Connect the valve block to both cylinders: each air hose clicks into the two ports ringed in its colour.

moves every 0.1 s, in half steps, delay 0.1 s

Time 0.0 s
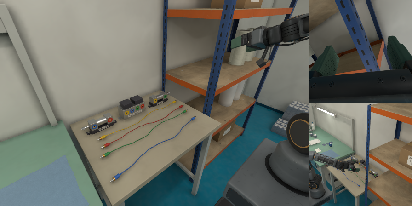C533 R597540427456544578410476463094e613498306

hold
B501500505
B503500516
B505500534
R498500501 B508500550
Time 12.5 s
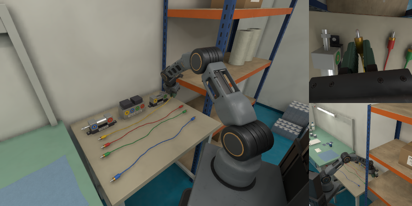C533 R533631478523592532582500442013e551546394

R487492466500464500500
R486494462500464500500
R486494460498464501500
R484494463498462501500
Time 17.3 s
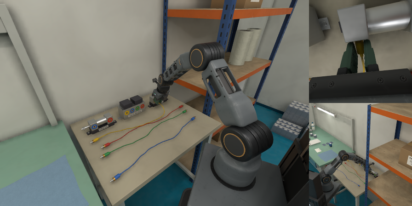C533 R505636465476592530578500563020e549541389

R500500500497500499500
R500504500492500494500
R502506499484500488500
R501508497481500485500
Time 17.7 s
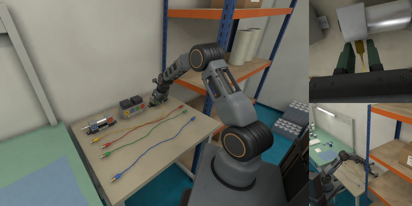C533 R505637465478594527578500563025e549542389

R501510497481500485500
R501506497489500491500
hold
hold
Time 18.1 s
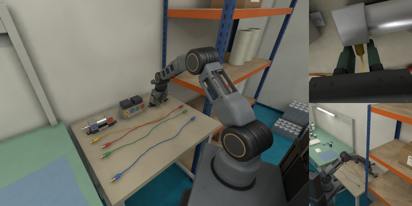C533 R505638464487598517578500563025e547546392

R500500500500500500475
hold
hold
hold
hold
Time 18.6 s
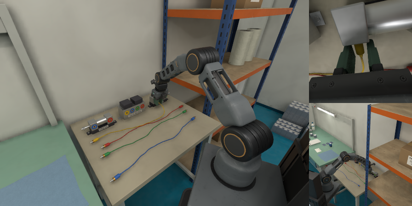C533 R505638464487598517578500563022e547546392

hold
hold
hold
R497498505497500497500
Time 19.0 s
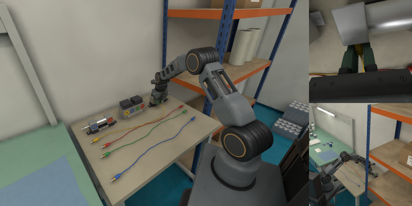C533 R505638464487598517578500563013e547546392

R494496508494500495500
R491496511
R488498516
R485498519
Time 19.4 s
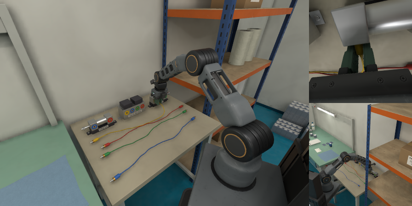C533 R505638464489599513578500563013e546548393

R484498522
R482498524
R481498527
hold
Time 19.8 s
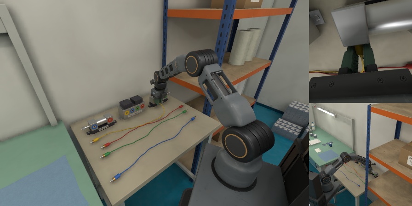C533 R505638464490599512578501563013e546549394

R480496529505500503500
R478496530
hold
R487500519
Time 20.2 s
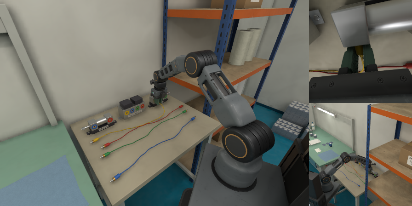C533 R505638464491599510578501563013e545550394

R496502508
R501502502
R502500499
R501500497
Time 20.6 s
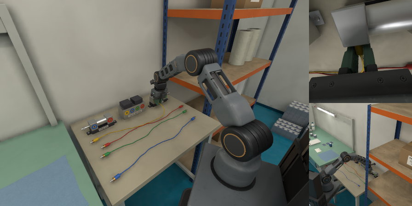C533 R505638464489599513578500563013e546548393

hold
hold
R501500497500500500515
hold
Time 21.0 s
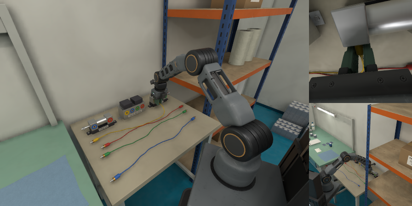C533 R505638464489598513578500563013e546547393

hold
hold
hold
hold
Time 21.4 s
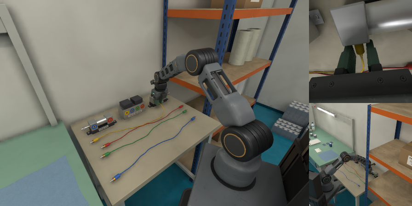C533 R506638464489599513578500563027e546547393

hold
hold
R502476493503490501500
R502454485503478503500
R492448469503468503500
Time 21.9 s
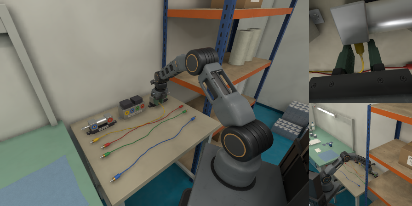C533 R506637464489598514576500565028e547546392

R476462457503464503500
R456478445504462505500
R445488435502462506500
R440496433501462504500
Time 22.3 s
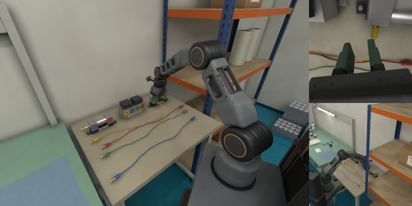C533 R501628455482598513558500581028e548539385

R438496433501462504500
R437498431502460506500
R437498431502460506500
R436498434502462506500
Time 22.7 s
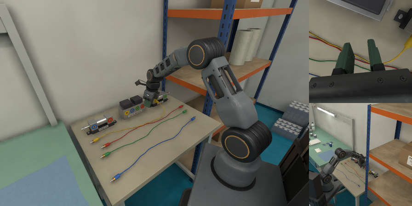C533 R489627441477597509533500594028e544536379

R434498437500462506500
R434500437500462506500
R435504438500462506500
R433504439500462506500
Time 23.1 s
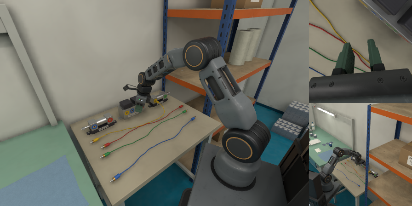C533 R475627427471596502506499600028e540535374

R432506442497462505500
R430506444497462505500
R429508445497462505500
R429508445498462507500
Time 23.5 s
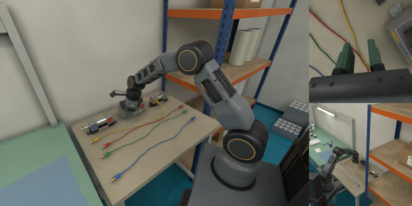C533 R461629415469595493479500598028e533538372

R427510447498462507500
R428512449497462505500
R428512449497462505500
R427512447497462505500
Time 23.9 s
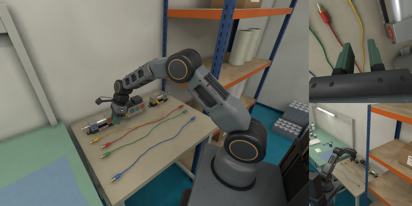C533 R446631403469594483453500588028e525545371

R428510451497464505500
R436510457497466505500
R450508465497474503500
R470506478497484503500
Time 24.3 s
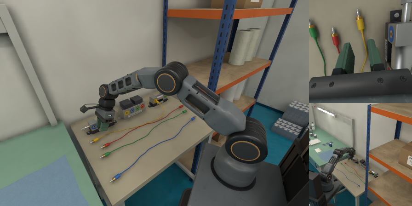C533 R431633393472592474431500572028e515556369

R489502493
hold
hold
hold
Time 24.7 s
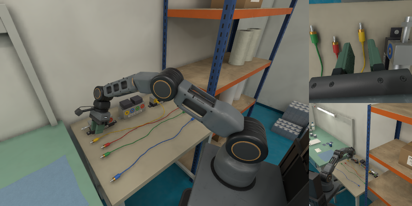C533 R428634390473592471426500567028e513560369

hold
R494520495500504500500
R489538491500506500500
R486546490500506500500
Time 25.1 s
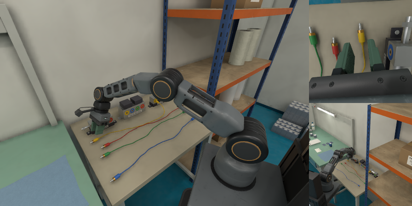C533 R427636389472592471427500569028e512560369

R489540493500504500500
R495532497
R497526499
R500516500
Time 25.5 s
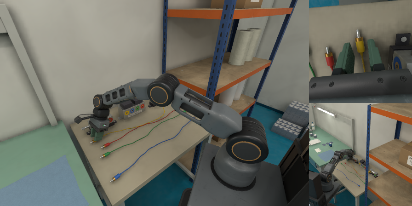C533 R425644388472592472429500570028e510565369

R500512500
hold
hold
R501504502500500500472
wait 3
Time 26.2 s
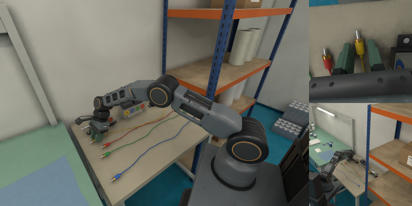C533 R425646388471592472429499570028e510566369

hold
hold
hold
hold
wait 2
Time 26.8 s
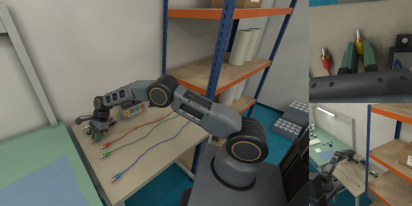C533 R425646389471592472429499570014e509567369

hold
hold
R501480497
R501458497499502498500
R500440500500512500500
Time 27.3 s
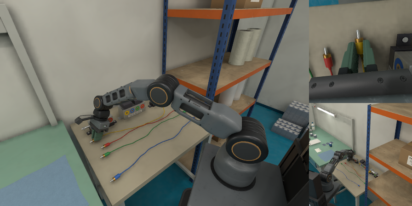C533 R425643388471592472429500570013e510566369

R501444502500524500500
R506452505500530500500
R515460508499534498500
R529474514501536497500
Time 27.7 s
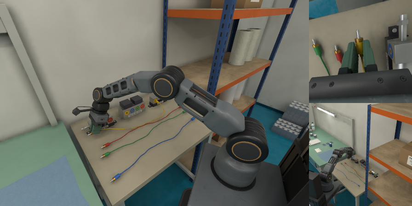C533 R426632389467592477442500581013e513557367

R541486517502538499500
R548492519500538500500
R550492518500536500500
R548494519500536500500
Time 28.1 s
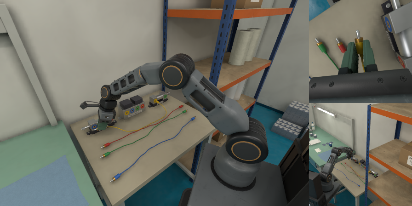C533 R434629392462592486466500594013e520547365

R548494521500536500500
R549496523499536498500
R548496525501536497500
R546498526501536497500
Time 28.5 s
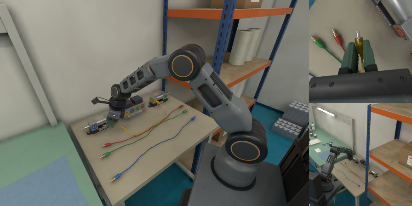C533 R444628397460592496492500600013e527539364

R544498528500536500500
R543500531500536500500
R544502533502536499500
R542502535502538499500
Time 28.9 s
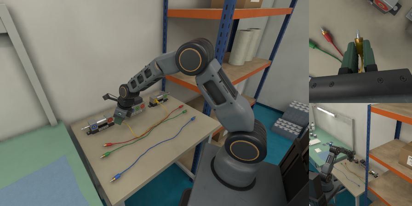C533 R454628403460592507518500598013e532534363

R542504535500538500500
R541504538499536498500
R539506538499536498500
R535506539502536499500
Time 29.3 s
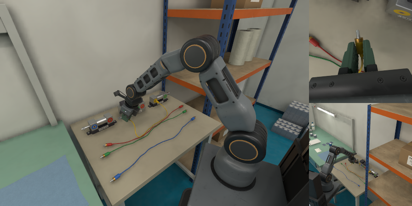C533 R462629411464592517543500590013e536532364

R533510538502538499500
R523516535500538500500
R511522534500536500500
R499526532502534499500
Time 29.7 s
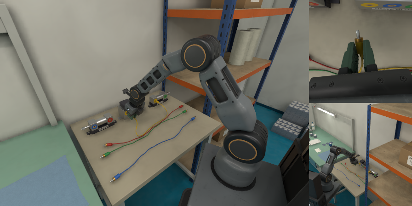C533 R468631418470592526566500576013e537532366

R492526528502530499500
R492518515500520500500
hold
hold
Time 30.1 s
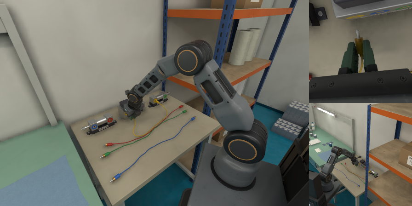C533 R467636423475592531578500563013e533537369

hold
hold
R491500511
R484502522502500499500
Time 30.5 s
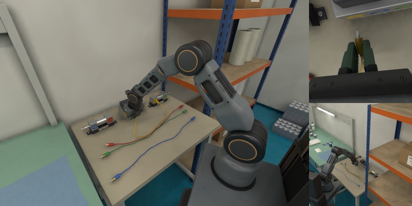C533 R467636423475592531578500563013e533537369

R482504524
R485502519
R488498516
R488498516
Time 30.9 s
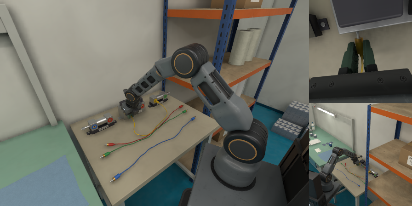C533 R463636427475592532578499563013e530540371

R483498520
R480498525
R482496522
R480496525504500505500
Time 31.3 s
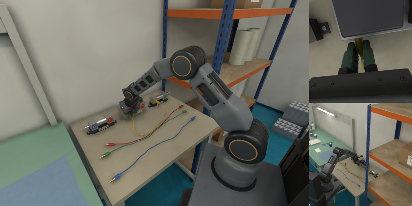C533 R462636429477592530578499563013e529542372

R480496525
R482496524
hold
R482496524
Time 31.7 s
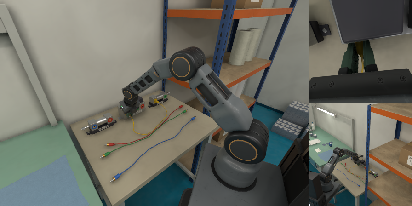C533 R461636430477593529578499563013e529543373

R480496525
R482496524
R488498516
R496498508
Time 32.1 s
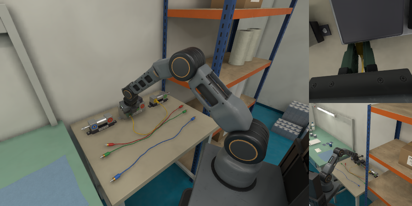C533 R461636430477593529578499563013e528543373

R501500502
R501500497
hold
hold
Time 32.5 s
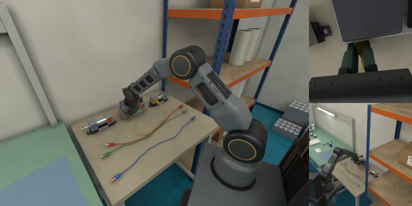C533 R461636430475591532578500563013e529542373

R502500499500500500515
hold
hold
hold
hold
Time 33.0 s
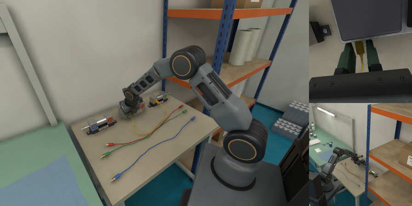C533 R461636430475591532578500563027e529542372

hold
hold
hold
R504478492500488500500
R505458484500476500500
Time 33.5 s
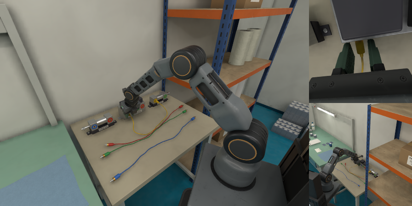C533 R461636429474591531577500563028e529541372

R503452470500468500500
R495462458497464499500
R487474445497462499500
R482484434500462500500
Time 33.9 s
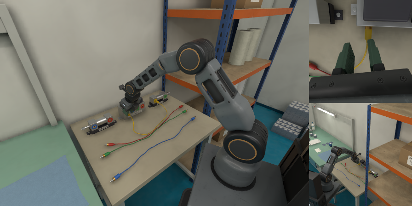C533 R461627422468592524561500580028e534536369

R478492427500462500500
R476498428498462501500
R476504430497462499500
R478510429499462498500
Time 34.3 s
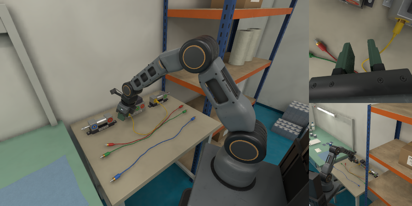C533 R457626408463592515537500593028e535532363

R478514427500462500500
R478518429498462501500
R481524431498462501500
R481526431499462498500
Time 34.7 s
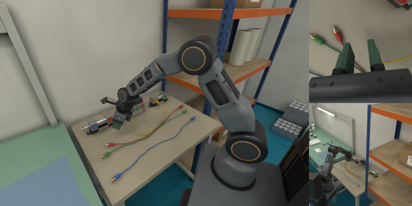C533 R453629393461592504510500599028e533532360

R483524438500466500500
R485518450500472500500
R491510471498484501500
hold
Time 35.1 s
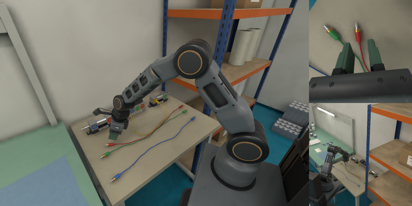C533 R449634381462592496488499599028e529534357

R500500500
hold
R500502500
R496516499500502500500
R491530499500504500500
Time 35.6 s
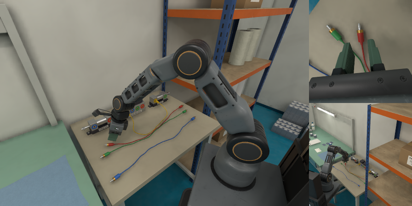C533 R449634380462592495487500599028e529534357

R487540498500506500500
R489542499
R494538500502502499500
R497530499
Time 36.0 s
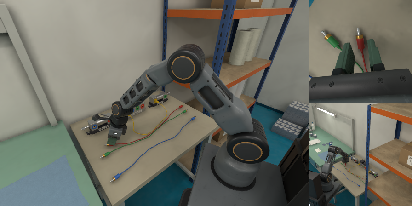C533 R447641380462592496490500599028e524538358

R499518498
R500510500
R501506502
hold
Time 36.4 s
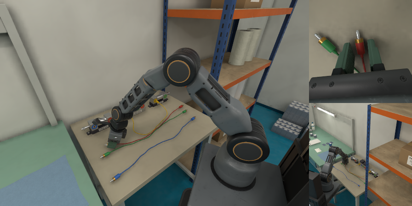C533 R447646380462592497490499600028e522541359

hold
R501502502500500500471
hold
hold
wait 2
